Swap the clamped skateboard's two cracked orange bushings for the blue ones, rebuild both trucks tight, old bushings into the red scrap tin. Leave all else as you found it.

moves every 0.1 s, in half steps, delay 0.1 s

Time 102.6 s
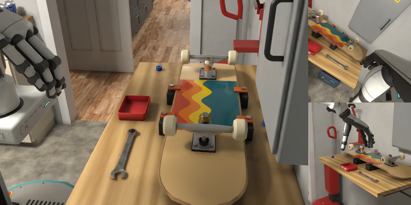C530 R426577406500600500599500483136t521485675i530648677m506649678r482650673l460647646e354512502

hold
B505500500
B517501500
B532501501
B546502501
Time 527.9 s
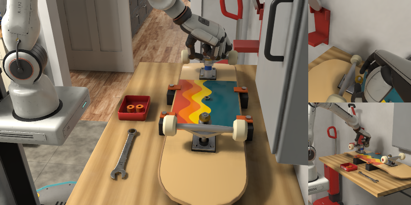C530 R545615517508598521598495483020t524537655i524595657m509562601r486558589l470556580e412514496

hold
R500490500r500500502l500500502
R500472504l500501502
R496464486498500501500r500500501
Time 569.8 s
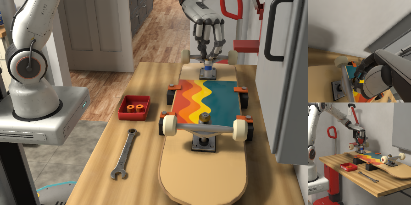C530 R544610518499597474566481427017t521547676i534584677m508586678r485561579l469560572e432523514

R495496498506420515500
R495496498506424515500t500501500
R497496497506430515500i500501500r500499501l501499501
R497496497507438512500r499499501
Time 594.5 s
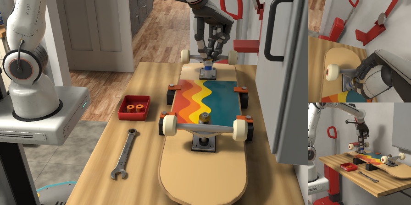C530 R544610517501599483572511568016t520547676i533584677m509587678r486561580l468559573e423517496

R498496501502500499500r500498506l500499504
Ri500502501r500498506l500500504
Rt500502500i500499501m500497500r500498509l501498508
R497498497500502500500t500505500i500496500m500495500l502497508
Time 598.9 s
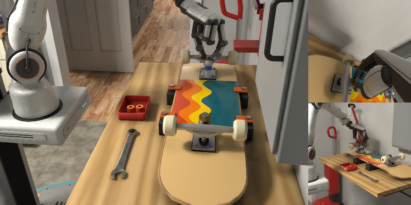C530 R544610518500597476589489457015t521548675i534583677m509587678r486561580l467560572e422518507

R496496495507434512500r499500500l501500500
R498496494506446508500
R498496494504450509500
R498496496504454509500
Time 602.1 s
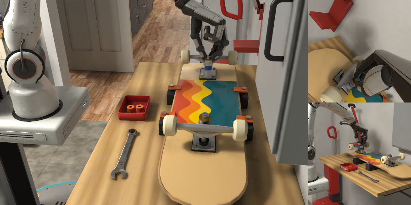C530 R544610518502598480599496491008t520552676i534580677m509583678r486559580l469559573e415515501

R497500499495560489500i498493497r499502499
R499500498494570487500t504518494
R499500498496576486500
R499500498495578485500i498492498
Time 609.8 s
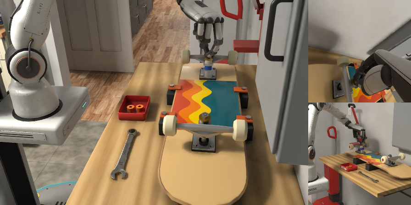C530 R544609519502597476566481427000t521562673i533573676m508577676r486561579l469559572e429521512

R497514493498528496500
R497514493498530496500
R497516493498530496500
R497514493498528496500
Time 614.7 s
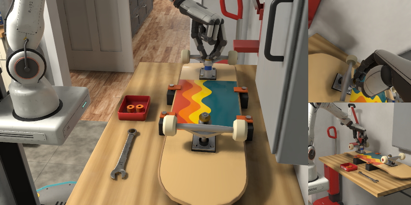C530 R544610518503597477592488462006t516553675i533577677m510583679r486560580l469559573e419516505

R497506493498532496500t513530488i497489496m497477488r500501499
R497508493498532496500
R498514494498530496500t506523490i498491496m499486493
R498516494497530497500
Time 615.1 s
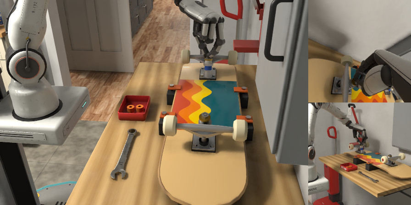C530 R544609518502597477579484440000t519561673i532574676m508573675r486561579l469559572e424519509

R498516494497526497500
R498516494499516498500
hold
hold
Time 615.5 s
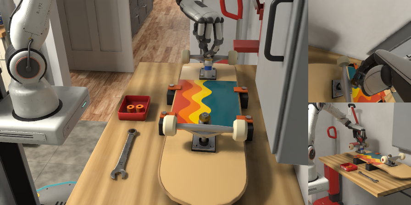C530 R544609518502597475569481430000t519561673i533574675m509573675r486561579l469559572e427521511

R498516494499502503500t506521491i498491496m499491495
Rt505510496i499498499m499498498r500499502l501498503
Rt503494502i500508502m500509502r500498505l501498505
Rt503484504i501514503m501514503r500499509l501497510
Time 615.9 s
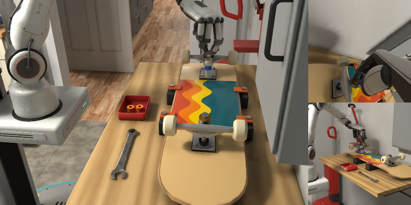C530 R544609518502597475569481430000t519561673i532574675m508575675r486560581l469558574e428521511

Rt503481505i501515503m501512503r500498507l501498509
Rt503478505i501510501m500507501r500499503
Rt504477505i500503500r500500503
R497516497t504475506i500499500r500500503l500500501
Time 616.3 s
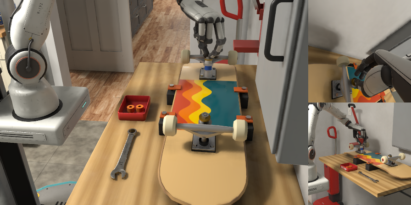C530 R545609518501597475569481430010t519557673i533589678m509588678r486558589l470555583e428521511

R499506498t502487503
R499476503t500502500r500499502
R499460507t500506499r500499502
R499450507t499508499
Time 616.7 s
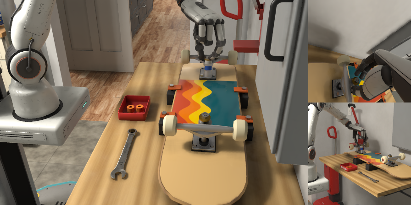C530 R544609518501597475569482430031t522536678i533588678m509589678r486558592l469555584e428521511

R498458505t499505499
R499476503
hold
hold
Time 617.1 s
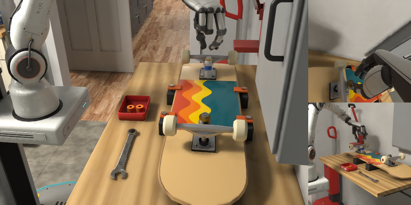C530 R545601520501597475569481430023t521544677i533588678m509589678r486557593l469555584e427521511

R497498497
R497498497501494502500t500501500i500499500l501500500
R497502497502472506500t500505499i500497499m500498499r500500499l501500499
R498504494502452510500t500501500i500499500m500499500r500500501l501500500
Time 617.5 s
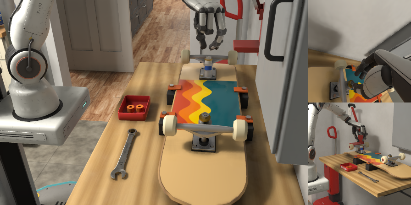C530 R545601520500597475570482431023t521544677i533588678m509589678r486557593l469555584e426520511

R495504493503442512500m500499500r500500501
R496506495505442511500l500500501
R498506494505442511500
R498504494505442511500
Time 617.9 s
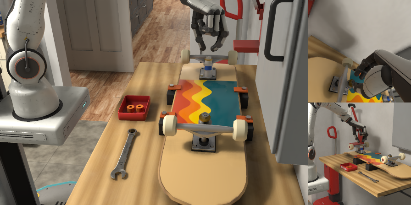C530 R544603519501597477592490463020t521546677i533587678m509588678r486557594l470555584e418516505

R496504495505442511500
R498506494506450508500
R499512492503472503500
R499520492
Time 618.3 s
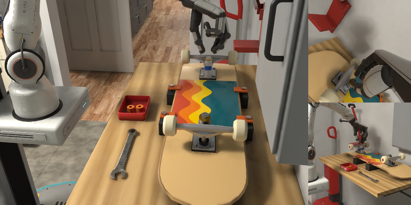C530 R544605519502598479600499505020t521546677i533587678m509588678r486557594l470555585e414514500

R495524493
R497520493502500499500
R498510494
hold
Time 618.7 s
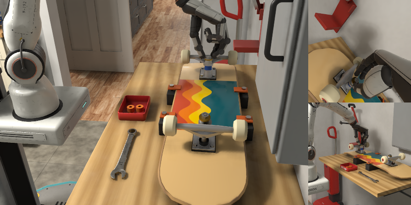C530 R544609517502598480600499507020t521546677i533587678m509588678r486557594l470555585e414515500

hold
Rt500501500i500499500
Rt500505500i500494500m500496500
hold
Rt500505500i500494500m500496500
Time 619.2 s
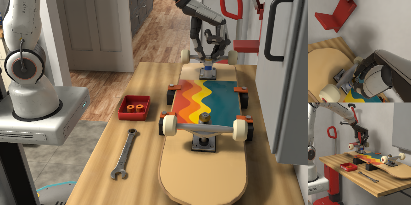C530 R544610517502598480600499507015t521548677i534584678m509585678r486557594l470555585e414515499

Rt500500499i500499499m500496500
R497500499m500496500
Rm500499500
Rt501513497i499492498m500495497r500500497l500500498
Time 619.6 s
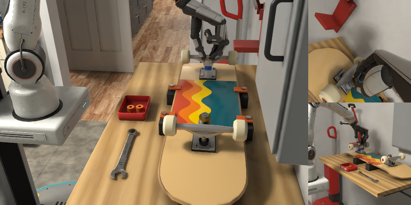C530 R544610518502598480600499507012t521549676i534583678m509582678r486557594l470555585e414515500

Rt502521494i498488497m500492496r500500496l501500496
R497498499500502500500t502517495i498490497r500500496l501501496
R499500498499506498500t502519494i498490497m499490495r500500496l501501496
R499502498499510498500t502522492i497488496m499488494r500500496l501501496
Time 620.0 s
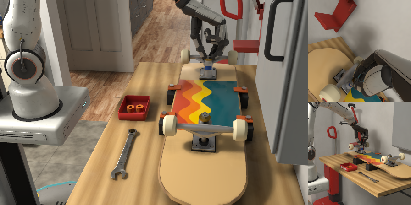C530 R544610518502598480600499505008t522552676i534580678m509582678r486557590l470556581e414515500

R497500499499516498500t503526490i497487495m499487493r500500496
R497502497499530494500t504529489i497486495m500486493r500501496l500501497
R497502497498546490500t505532487i497484493m499483491r500501496l500501497
R499502498498550490500i496485494r499501496l500501497
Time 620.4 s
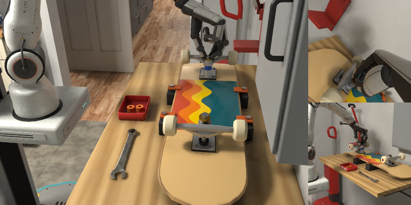C530 R544610518503598479599495488007t520553676i534579678m509583678r486557585l470557576e415515502

R500502496497542493500m499482491r499501497l500501497
R499502494498532494500t509530488i496487495r499501497
R499504492498530494500
R497504493498530496500t512531488r500502499l500501499
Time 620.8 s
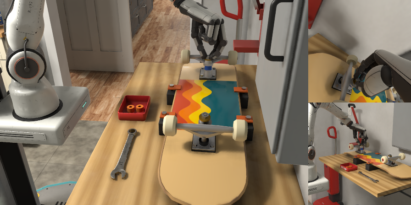C530 R544610519503597478591488460005t515554675i533577677m508583678r486558581l469559573e420517505

R497504493498528496500
R497506493498528496500
R496506491498530496500t515531487m499480489r499502499
R496506491498530496500
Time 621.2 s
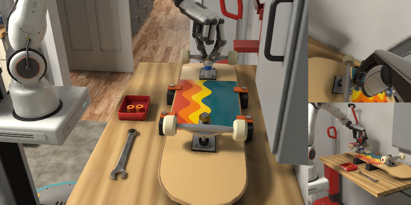C530 R545610519503597477582485446005t514554675i533576677m509584679r486560580l469559572e423518508

R496506491498530496500t517531487
R496506491497530497500t518530488
R497512493497530499500t508524490i498490496m499487494
R497514493499530498500
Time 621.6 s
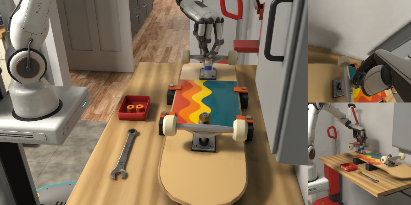C530 R544609518502597476567481428000t517561673i532573676m509579676r485561579l469560572e429522512

R497514493498530496500
R497514493498530496500
R497514493498530496500
R497514493498530496500
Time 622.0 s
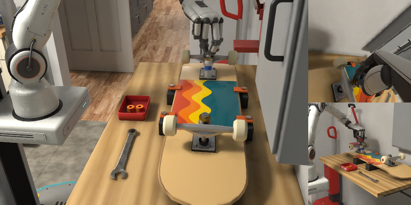C530 R544609519501597475552479417000t516562673i533572675m508576676r485561579l469560572e433524515

R497514493497528497500
R497514493497528497500
R497514493498530496500
R497514493499524498500
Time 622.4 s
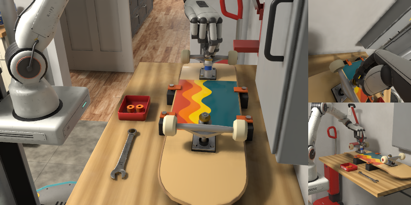C530 R545609519500597474533475409000t515563672i533571675m508577676r485561579l469560572e439529518

R495514493500512500500
hold
R494514492
hold
R494512492t509518493i498494497m500489495r500500501l500500501
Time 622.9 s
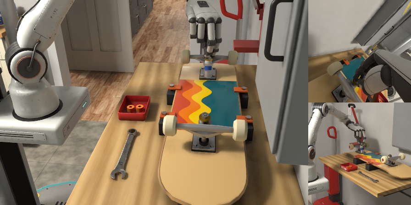C530 R545609519499597474523475406000t515563672i533571675m508578676r485561579l469560572e443532520

R495510493502496504500t508506498i499502500m500496498r500500504l501498505
R495508493500492504500t506490503i502511502m501505501r501495507l502495506
R495506493500486504500t505483505i502514503m501509502r500497511l501497509
R495506493501472506500t505481505i501514503
R496508495503448512500t505479505r500500506l501500505
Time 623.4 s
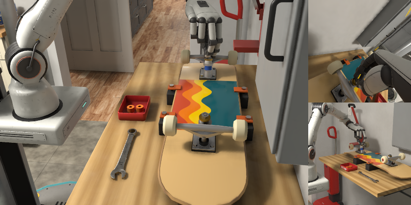C530 R544609518498597474529475408000t518561673i534581677m509583677r486557588l470555579e441530519

R494510496505428515500t505479504i499502500
R494512496505420517500t504479505
R496506495504420514500t501492502l500500501
R497494497504420514500t498505500
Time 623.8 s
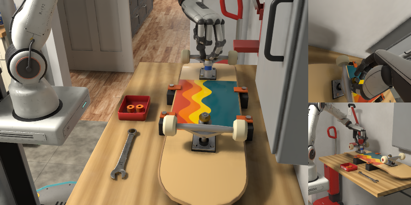C530 R544610518499597475570483431027t524539678i534588678m509587678r486557593l470555584e428521511

R495494498506424513500t498509498
R497496497506432513500
R496496495505438511500
R498494496505458507500
